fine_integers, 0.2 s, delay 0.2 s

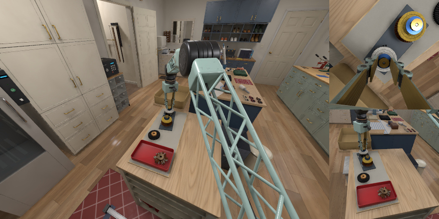R 887 524 128, 0 0 -100, -67 74 0, 39. Camera 61 242 719, 75 30 -59, 37 -93 0
88732,52387,12786,11241,-29326,-15,3888

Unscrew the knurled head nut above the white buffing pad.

88823,52418,12733,11338,-29289,-10,2172
